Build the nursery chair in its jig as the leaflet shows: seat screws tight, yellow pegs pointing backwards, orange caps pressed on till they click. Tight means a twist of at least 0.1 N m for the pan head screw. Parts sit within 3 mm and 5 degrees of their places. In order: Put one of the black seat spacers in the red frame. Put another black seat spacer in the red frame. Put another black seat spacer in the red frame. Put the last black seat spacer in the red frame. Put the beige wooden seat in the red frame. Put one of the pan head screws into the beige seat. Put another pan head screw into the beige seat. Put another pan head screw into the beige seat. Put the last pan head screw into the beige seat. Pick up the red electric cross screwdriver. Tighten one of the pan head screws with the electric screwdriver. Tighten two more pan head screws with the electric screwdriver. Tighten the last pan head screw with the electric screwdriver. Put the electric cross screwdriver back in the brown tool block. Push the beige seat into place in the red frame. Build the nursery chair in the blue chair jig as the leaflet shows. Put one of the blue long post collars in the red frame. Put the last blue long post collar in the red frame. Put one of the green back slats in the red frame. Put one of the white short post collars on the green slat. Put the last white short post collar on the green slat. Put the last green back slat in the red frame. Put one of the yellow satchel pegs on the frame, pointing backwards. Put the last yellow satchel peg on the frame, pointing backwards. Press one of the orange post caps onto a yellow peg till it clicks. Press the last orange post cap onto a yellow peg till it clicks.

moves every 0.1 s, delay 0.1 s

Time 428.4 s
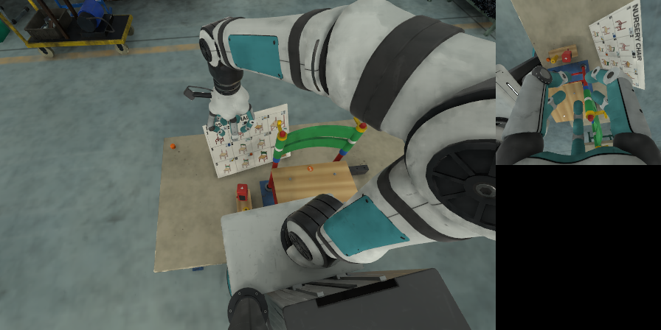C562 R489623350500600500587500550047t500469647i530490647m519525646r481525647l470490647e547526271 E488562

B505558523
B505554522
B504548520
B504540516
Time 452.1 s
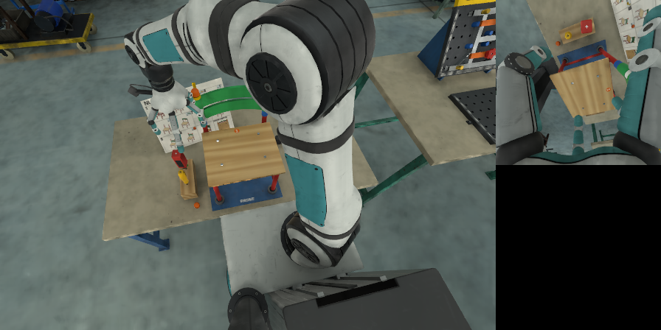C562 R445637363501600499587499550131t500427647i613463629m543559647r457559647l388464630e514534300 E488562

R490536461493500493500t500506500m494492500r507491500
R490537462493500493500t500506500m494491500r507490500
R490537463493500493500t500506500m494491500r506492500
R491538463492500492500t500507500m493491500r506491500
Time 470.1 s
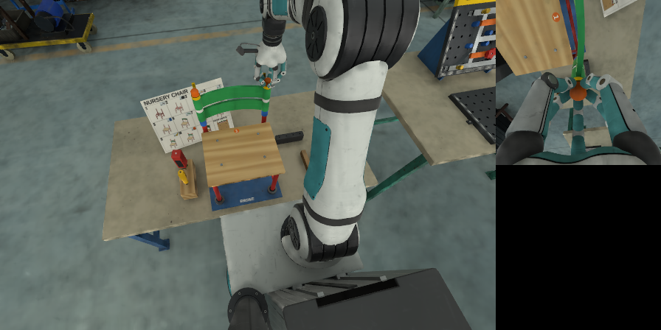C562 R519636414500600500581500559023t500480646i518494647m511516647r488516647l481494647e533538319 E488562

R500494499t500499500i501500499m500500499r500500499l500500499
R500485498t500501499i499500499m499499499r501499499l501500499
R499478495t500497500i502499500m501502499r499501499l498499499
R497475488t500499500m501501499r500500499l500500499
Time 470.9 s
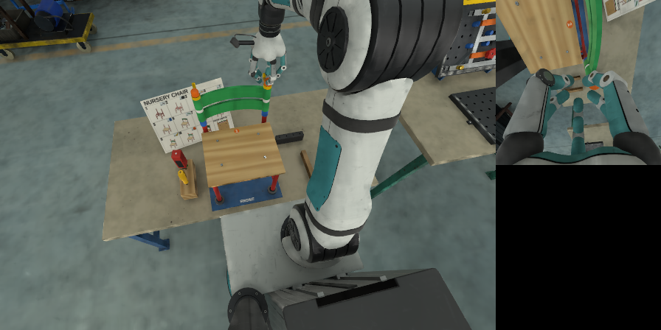C562 R515623402500600501581500559033t500475646i523493646m514520646r486519646l477493646e534532307 E488562

R489492447t500494501i506498501m504504501r496505501l494498501
R489494447t500498500i502499500m502502500r498502500l498499500
R488495448t500495500i505498500m503504500r497504500l496498500
R488496448t500499500i501499500m501501500r499501500l499499500
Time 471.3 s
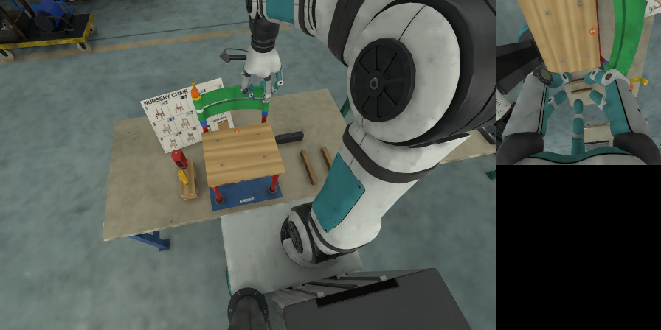C562 R509619379500600501581499559043t500470647i527491647m517523647r483523647l472491647e537527288 E488562

R490498450t500496500i504499500m503504500r498504500l496499500
R492499453t500494500i507498500m504505500r496505500l493498500
R494500464t500490500i510497500m506508500r494508500l490497500
R497500476t500491500i510497500m506508500r494508500l490497500
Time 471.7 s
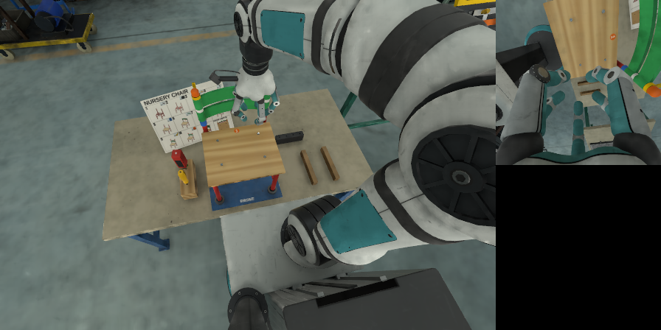C562 R505619359500600501581499559054t500464647i533489647m520528647r480528647l467489647e542526271 E488562

R499501489
hold
hold
hold
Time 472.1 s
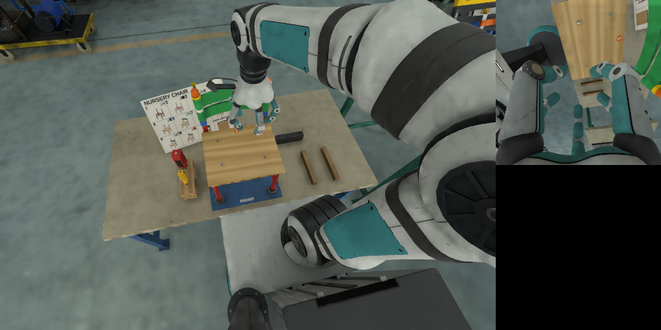C562 R504619354500600500581500559070t500457647i541487647m525534647r475534647l459487647e545527266 E488562

hold
hold
hold
hold
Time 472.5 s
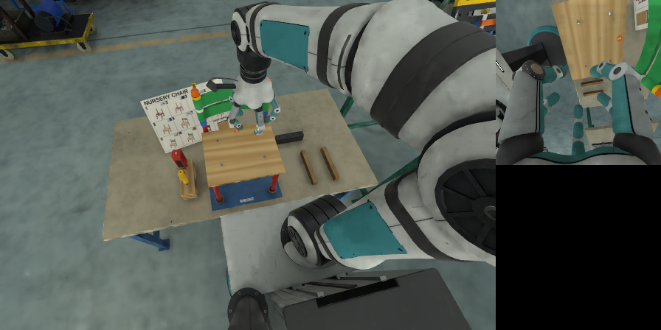C562 R504619355500600500581500559070t500457647i541487647m525535647r475535647l459487647e545527266 E488562

hold
hold
hold
hold
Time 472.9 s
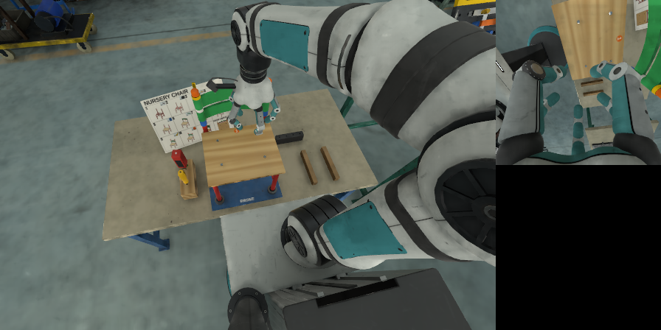C562 R504619355500600500581500559070t500457647i541487647m525535647r475535647l459487647e545527266 E488562

done
